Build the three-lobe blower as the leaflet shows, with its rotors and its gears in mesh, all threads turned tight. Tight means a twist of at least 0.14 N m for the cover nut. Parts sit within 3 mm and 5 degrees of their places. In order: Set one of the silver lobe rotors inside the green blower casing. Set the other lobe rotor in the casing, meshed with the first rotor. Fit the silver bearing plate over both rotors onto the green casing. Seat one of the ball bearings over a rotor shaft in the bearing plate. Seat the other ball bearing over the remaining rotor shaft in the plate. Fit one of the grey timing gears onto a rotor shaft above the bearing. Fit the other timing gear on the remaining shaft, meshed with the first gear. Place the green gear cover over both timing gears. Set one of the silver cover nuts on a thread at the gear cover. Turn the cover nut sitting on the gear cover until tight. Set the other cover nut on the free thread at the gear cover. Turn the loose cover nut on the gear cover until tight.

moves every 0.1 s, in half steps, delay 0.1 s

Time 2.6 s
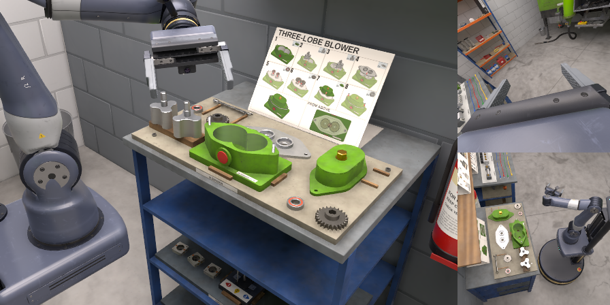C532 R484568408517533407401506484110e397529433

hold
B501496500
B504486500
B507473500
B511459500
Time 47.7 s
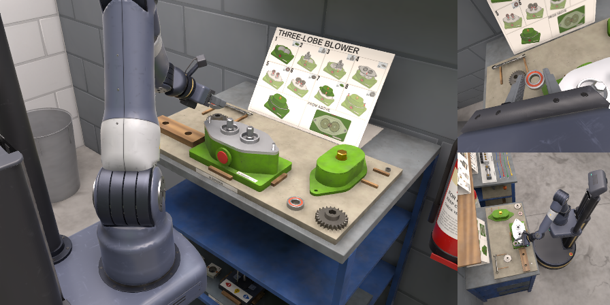C532 R493633533559557557569501428041e455535443

R534460408498490499500
R532470412500492500500
R528486426500494500500
R518506455500496500500
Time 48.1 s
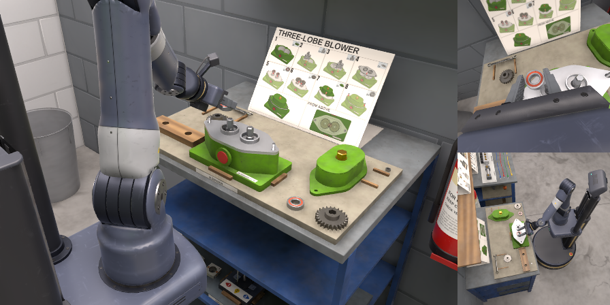C532 R500626514555557561574500432041e456529423

R507520484
R503518499
hold
R501498498
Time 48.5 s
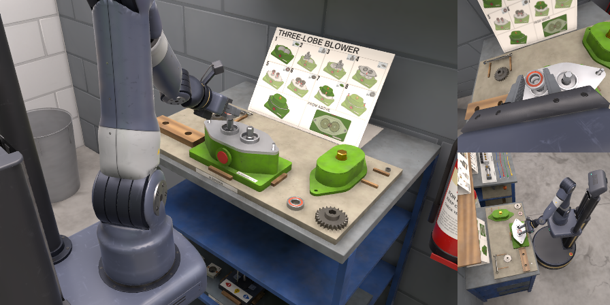C532 R501629513555557561574500433041e457529425

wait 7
R501500498
hold
hold
R501500498
hold
R500500500
R498504499
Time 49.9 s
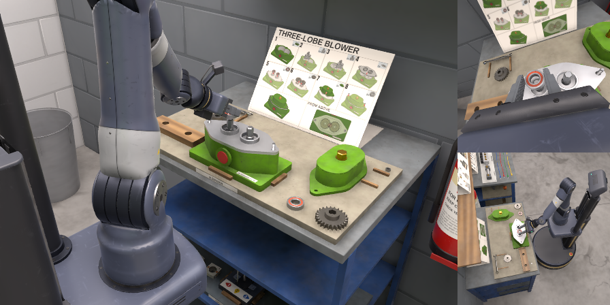C532 R501630513555557561574500433041e457529425

R499510497
R499518497
R499522497
R500524500
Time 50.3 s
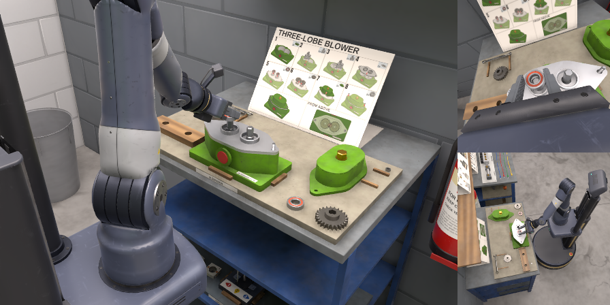C532 R500633512555557561574500433041e457530428

R500526500
R499522497
R498520499
R500516500
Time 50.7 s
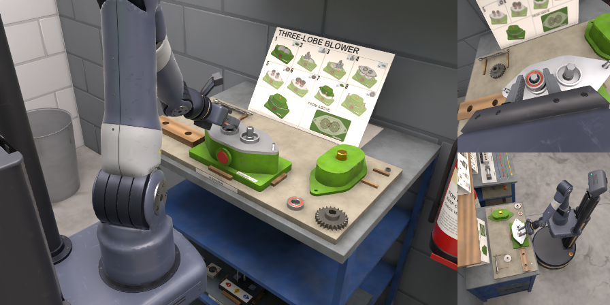C532 R500638512555557561574500433041e459532434

R500512500
R498508499500498500500
hold
hold
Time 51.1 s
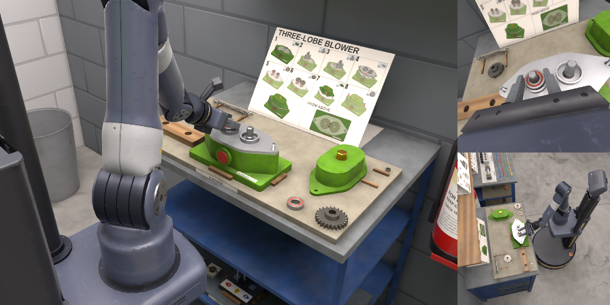C532 R501639512555556561574500433041e459532436

R500504500497500501510
hold
hold
hold
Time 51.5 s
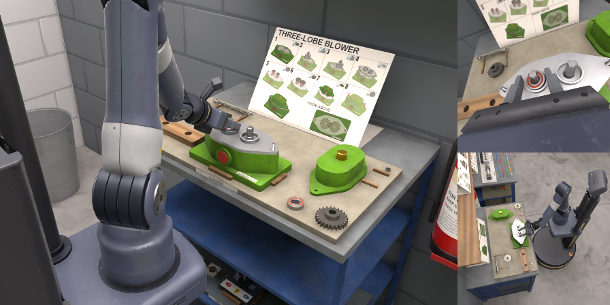C532 R500640512555556561574500433051e459532436

hold
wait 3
R499498497
R499494497
R501488498
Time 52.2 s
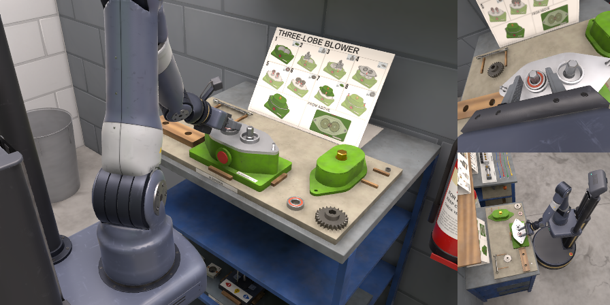C532 R500640512556557561574499433051e459532436

R501486498
R501492498
hold
hold
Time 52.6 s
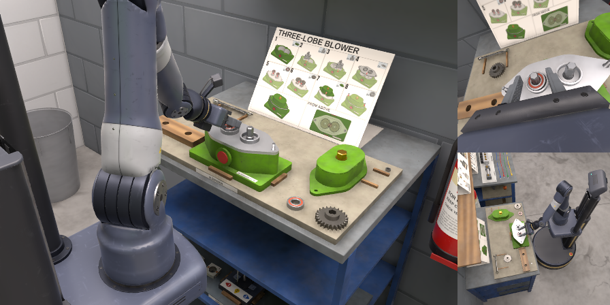C532 R500638512555557561574500433051e458531433

R501500498500500500479
hold
hold
hold
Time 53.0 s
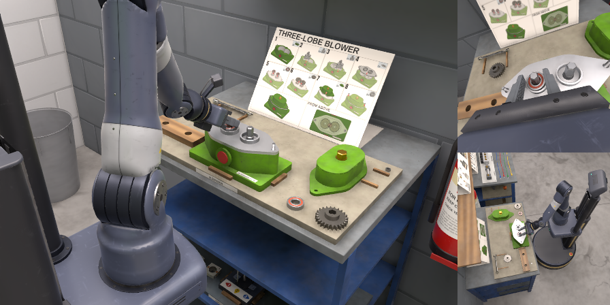C532 R500638512555557561574500433034e458531433

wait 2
R501500498
R501504498
R501508498
R501510498
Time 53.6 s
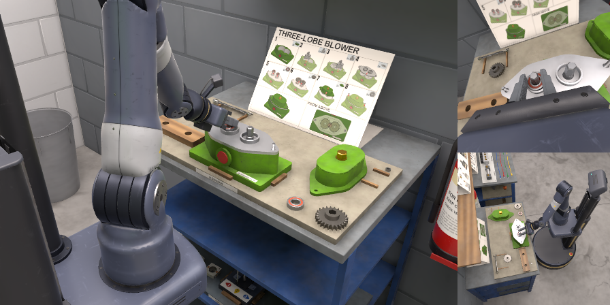C532 R500638512555557561574499433030e459532434

R500508500
R500508500
R499510497
hold
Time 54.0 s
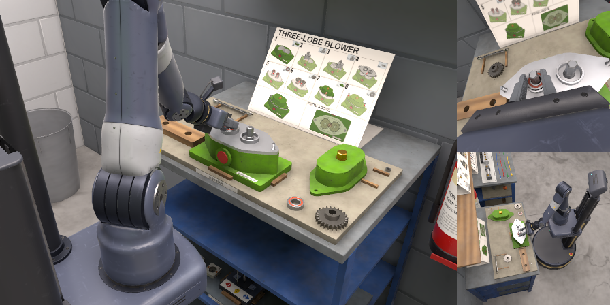C532 R500639513556556561574500433030e459532436

hold
hold
R501498498
R501480498
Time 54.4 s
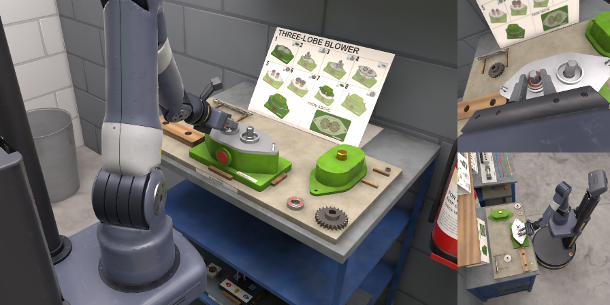C532 R500639512556556562574500433030e459532436

R505448496
R508426486500504500524
R525434461499512502500
R547452437498520503500
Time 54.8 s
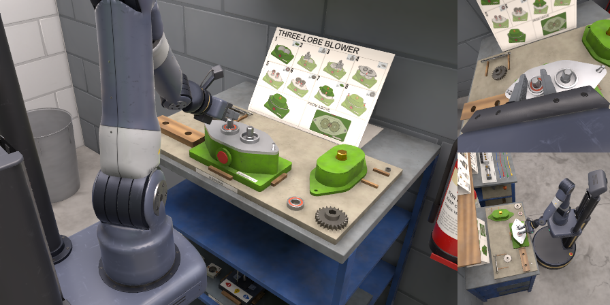C532 R502628510557557560573500431036e456529420

R560488422498528503500
R565518415496532502500
R565532411496532502500
R565534411498534503500
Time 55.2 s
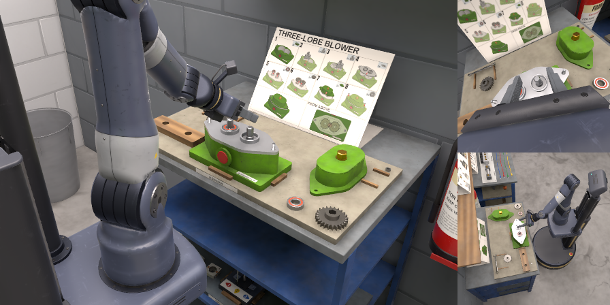C532 R514627494566559546557500418054e455528414

R564534412498534503500
R563536414498536503500
R564536412498536503500
R560538415498534503500
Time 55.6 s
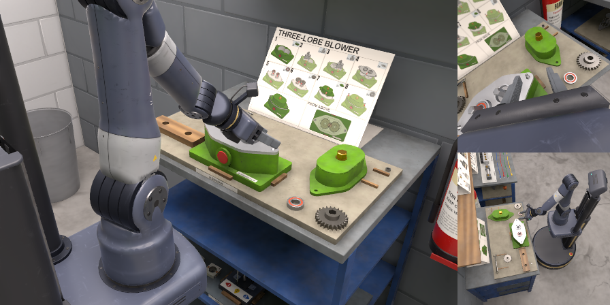C532 R528634475574562527535500406054e459529418

R556548422498532503500
R546562434499528502500
R531574456499520502500
R517576475499510502500
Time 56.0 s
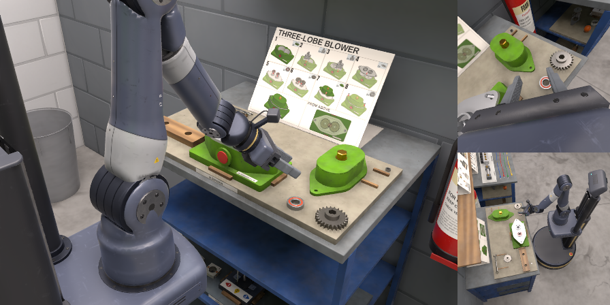C532 R539646459576564510514500401054e472532429

R508558491500504500500
R503538495
R498516499
R498506499
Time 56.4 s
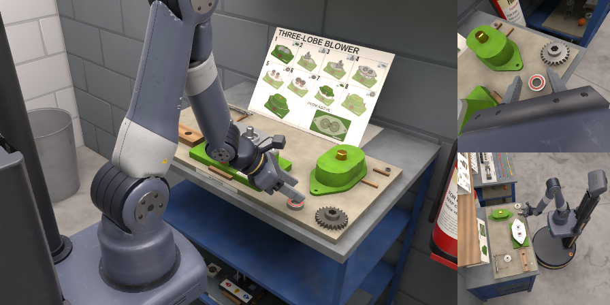C532 R540657457576564508510500401054e480537437

hold
hold
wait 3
R503504499
R504512500499500497500
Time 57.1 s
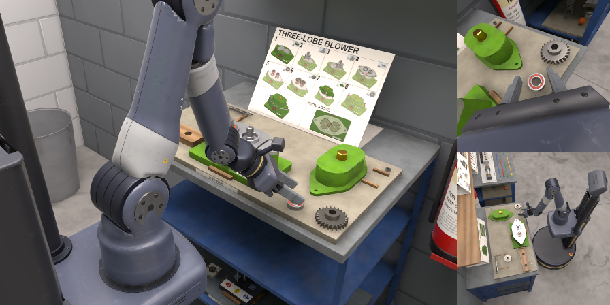C532 R540657457576564508511500401054e481537438

R502518501
R500522500501500498500
R501520498
R501516498
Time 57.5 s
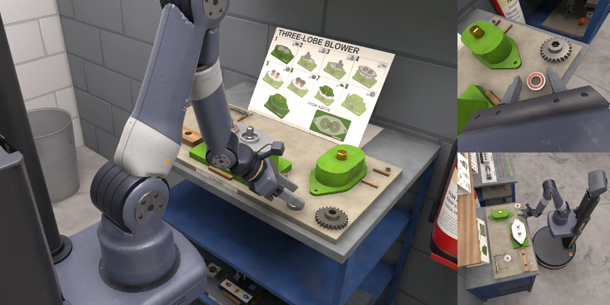C532 R541661457577563508510500401054e486541443

R500508500
hold
hold
R499500497500500500460
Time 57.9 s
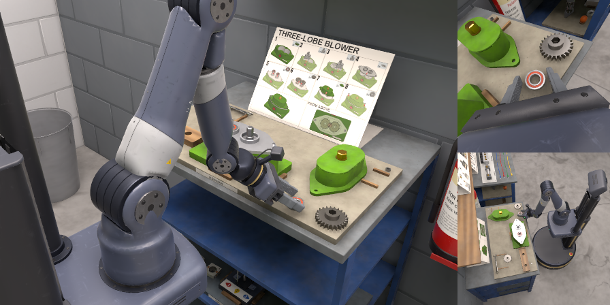C532 R541663457577563508510500401054e487542444

R501500498500500500460
R501500498500500500460
R500498500500500500460
R498498499500500500490
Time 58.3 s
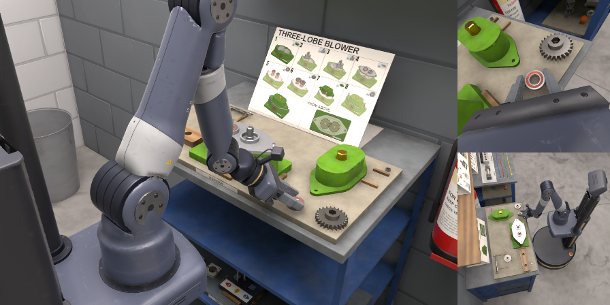C532 R541663457577563508510500401041e487542444

R499498497500500500490
R499500497500500500490
hold
hold
hold
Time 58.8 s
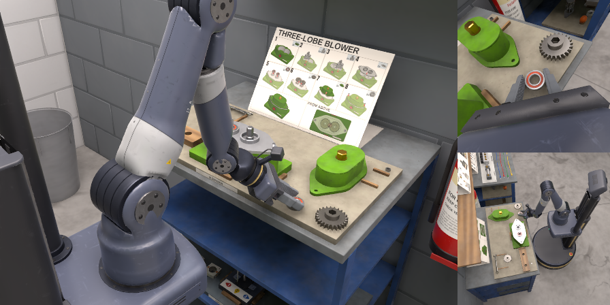C532 R541663457577563508510500401040e487542444

hold
R500488500
R499474502500498500500
R489456514500494500500
R480440530500488500500
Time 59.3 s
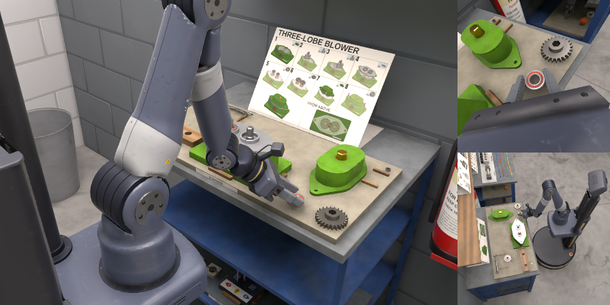C532 R540658459577563509512500401040e481538440

R470432547500482500500
R463428557500478500500
R463428562502478501500
R463428562502476501500
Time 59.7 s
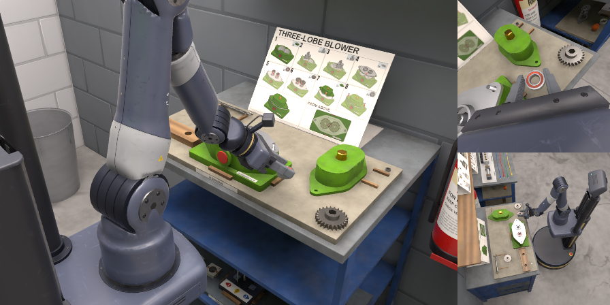C532 R534645469575563519525500403040e469532430

R461428561500476500500
R460426563499476502500
R461428561499478502500
R461428561500478500500
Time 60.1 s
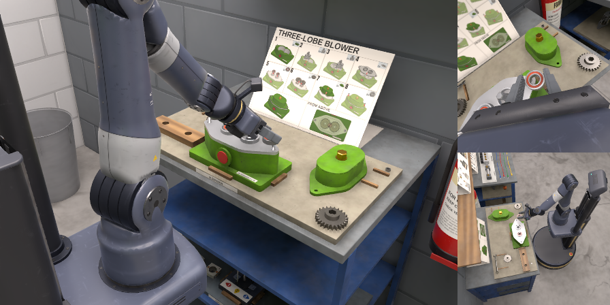C532 R525629483570564532541500409040e457528416

R460436563500478500500
R461452561499478502500
R467490552499482502500
R476526540500486500500
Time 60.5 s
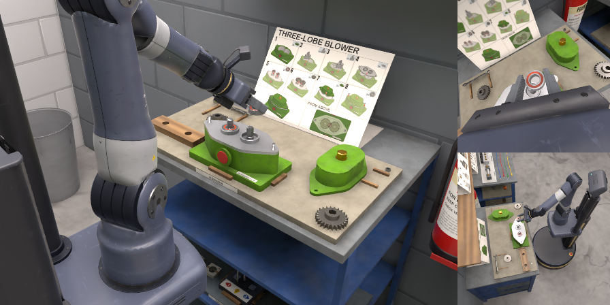C532 R517617496564564542555500417040e453528409

R489548522
R496550507502496501500
R500542500
R499530497
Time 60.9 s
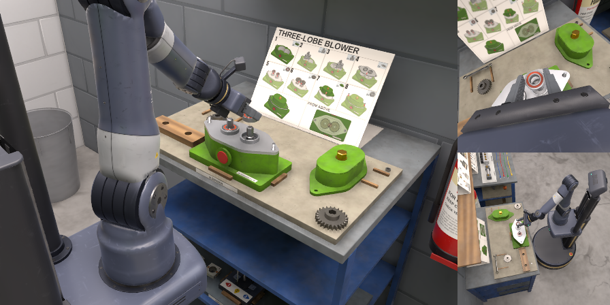C532 R514628501562564546559501419040e457529419

R498516499
hold
R501498498
hold
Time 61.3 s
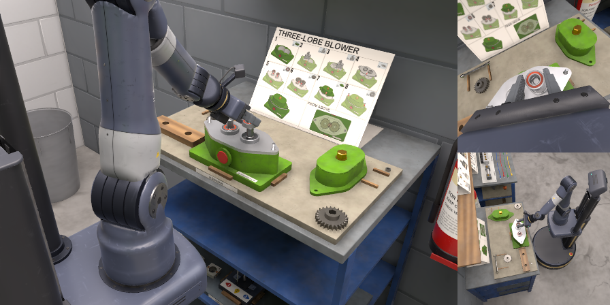C532 R514630501562564546559501419040e458529421

hold
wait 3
R503508499501502498500
R503516499499502497500
R502524501
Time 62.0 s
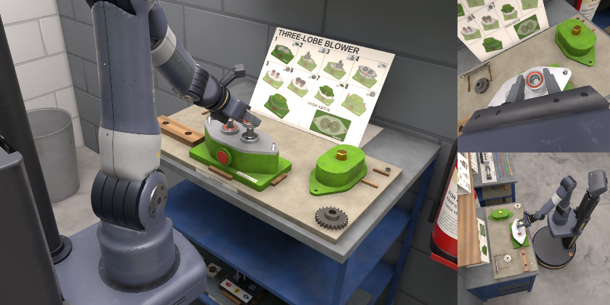C532 R514631501562564545559500419040e458529423

R501528498
R501526498
R499524497
R498520499
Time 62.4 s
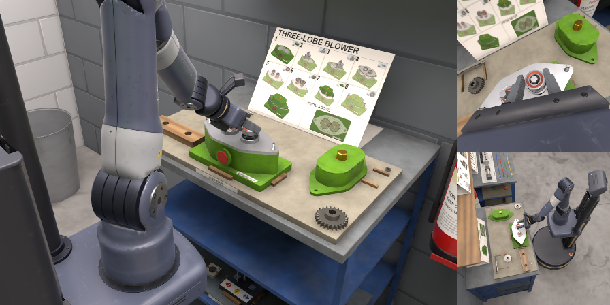C532 R514637501563564545558500419040e460530428

R500514500
R501508498
R501504498
hold
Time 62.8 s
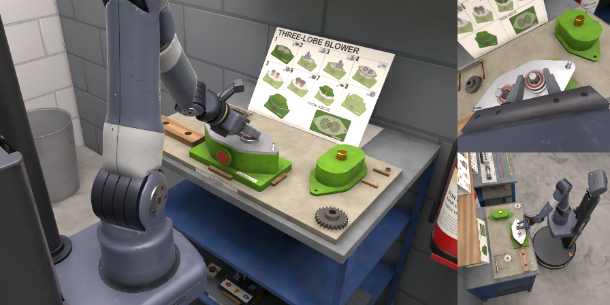C532 R514640501563564545558499419040e461531431

hold
R501500498500500500510
hold
hold
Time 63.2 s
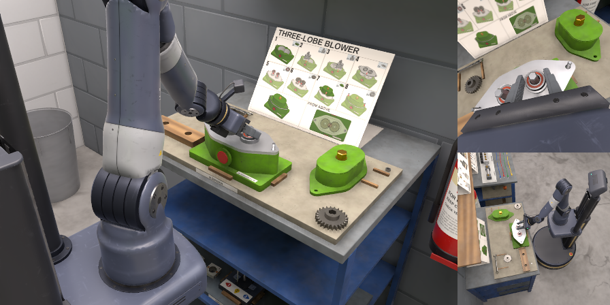C532 R514640501563563545558500419047e461531431

hold
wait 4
R501488498
R500474500500500500497
R498454508
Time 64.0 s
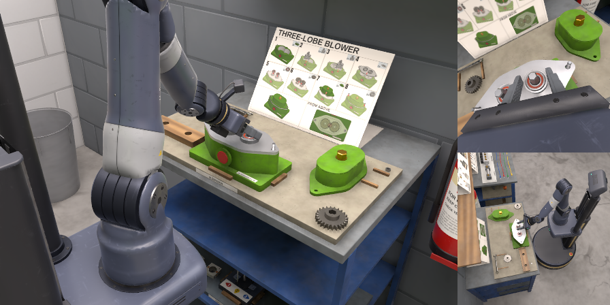C532 R514639501563564545559500419050e461531430

R492442521
R482462550501500498500
R474496580
R470516594501500498500
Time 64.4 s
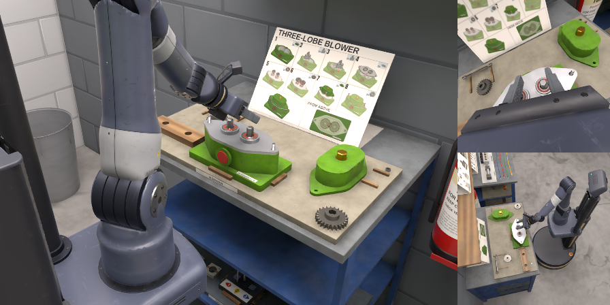C532 R512629506563563545558500419047e458530425

R469520595503502499500
R467522594504504498500
R469520591
R469520591503504499500
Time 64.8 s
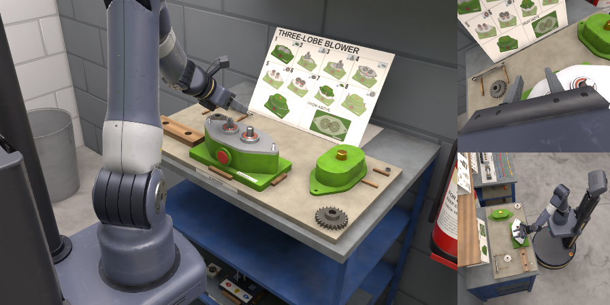C532 R505634530565561544557499418047e458537448

R470520589503506499500
R468520593504506498500
R469520591502506497500
R470524589501508498500
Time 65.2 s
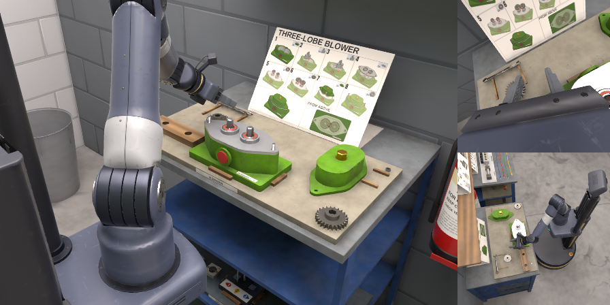C532 R498639550568560542553500415047e455547465

R473530581503508499500
R479546559503506499500
R488556535
R495546516
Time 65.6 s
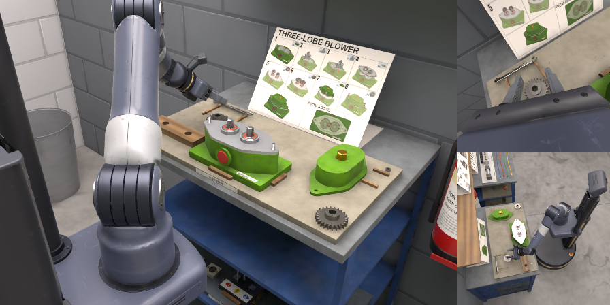C532 R493647565571559539548500412047e452557476

R498532503
R499514497
R501504498
hold
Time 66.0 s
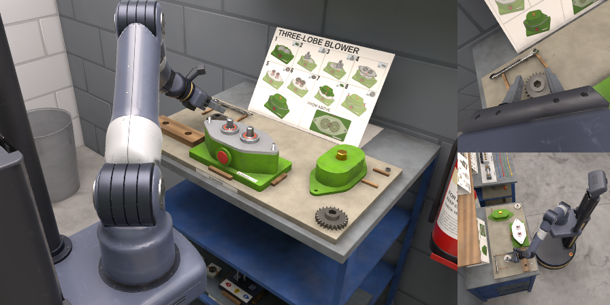C532 R492654567571559539548500412047e452562480

hold
hold
R499498497500502500500
hold
hold
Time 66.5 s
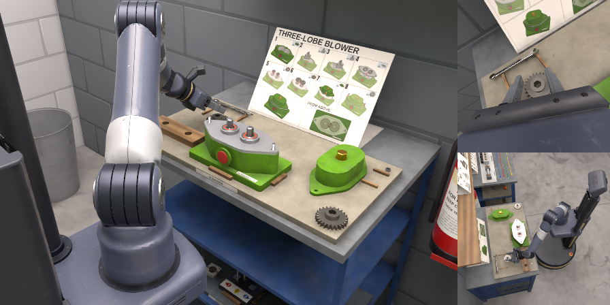C532 R492654567571559539548500412047e452562481

hold
R500506496501498498500
R499514495
R496522495501500498500
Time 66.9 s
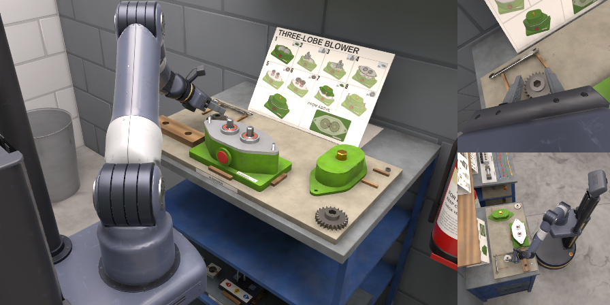C532 R492656567571558539548500412047e451563481

R498526496
R499524497501500498500
R499516497
R499508497
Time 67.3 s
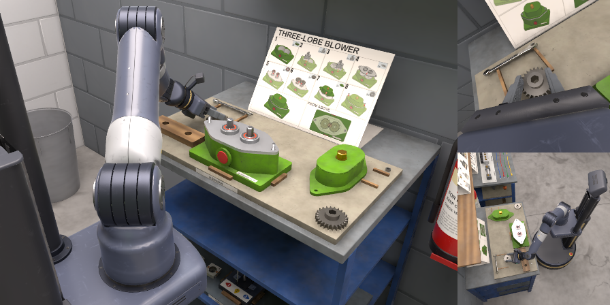C532 R492661566572557540548500412047e451566483

hold
R501498498
R501498498502500501460
R501498498500500500460
R499498497500500500460
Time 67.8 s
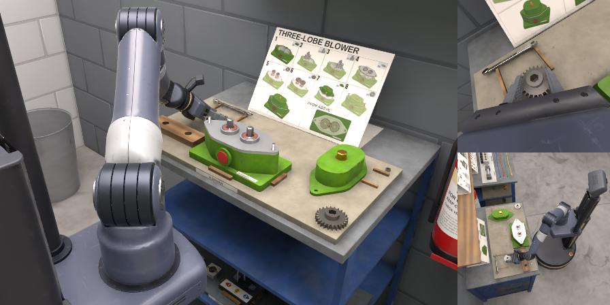C532 R492662566572557540548500412038e451566484

R499498497500500500462
hold
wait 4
R499486497
R499470497
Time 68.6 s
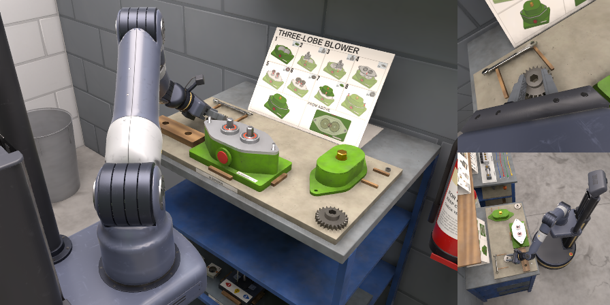C532 R492662566572557540548500412033e451566484

R501442494
R502420485503498499500
R504408470503492499500
R508408456500488500500
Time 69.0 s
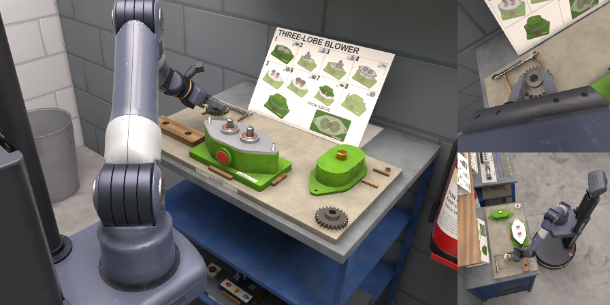C532 R492646564571557542551501414033e452556475

R512422437500484500500
R515436420500480500500
R515452409500478500500
R518460404500478500500
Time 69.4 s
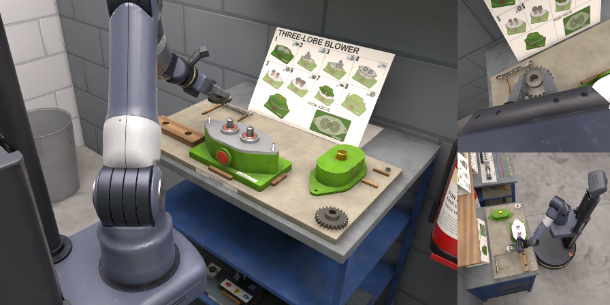C532 R495632548564558552563501422033e455540455

R518468404500478500500
R517470401500478500500
R516470403500478500500
R518470404500480500500
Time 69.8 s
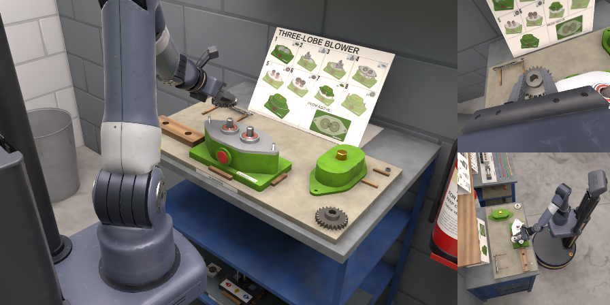C532 R498626527553558562575501434033e457531432

R516484414501484498500
R515500428499486497500
R509516457498492499500
R504522481
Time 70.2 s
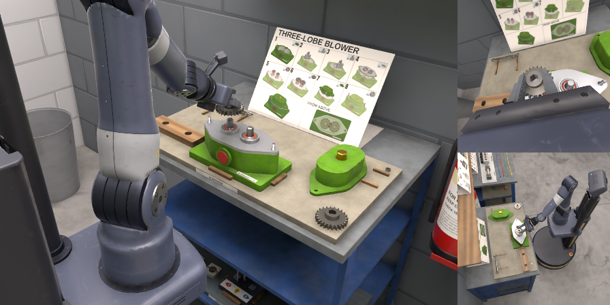C532 R501625513547558567582501442033e456529419

R501516498
hold
hold
R499496497
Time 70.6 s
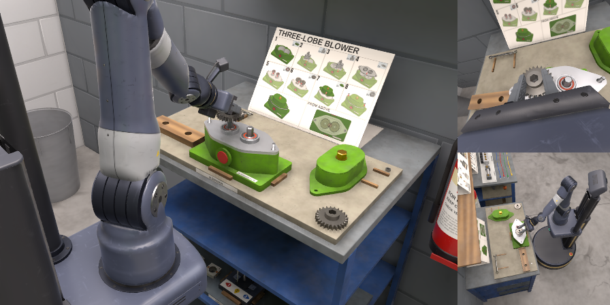C532 R501628512547558566581500442033e457529421

hold
hold
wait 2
R500504500502500501500
R500510500
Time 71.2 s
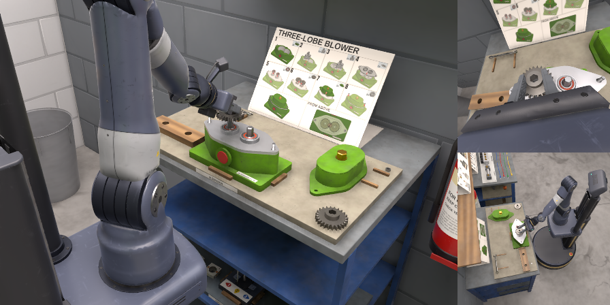C532 R501628512547558567581501442033e457529421

R498512499
R499512497
R499516497
R499518497502502501500
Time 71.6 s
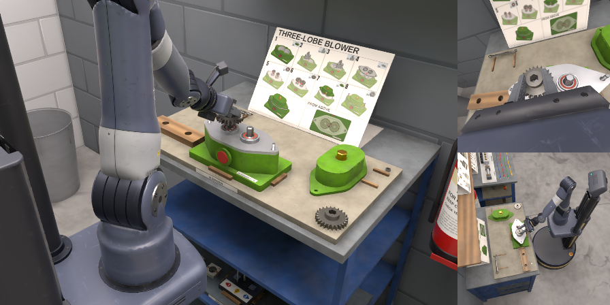C532 R501631513547558567581501442033e458529424

R500516500
R500514500
R498512499
R498508499
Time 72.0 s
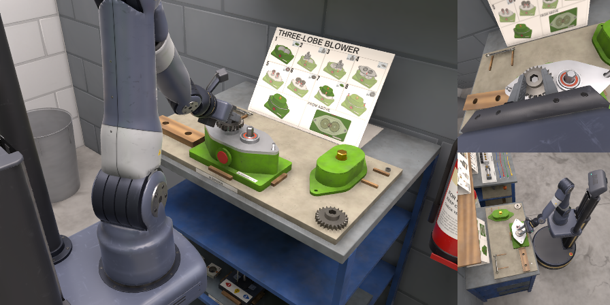C532 R501635513547558566581502441033e459530428

R498504499
hold
R500498500500500500500
hold
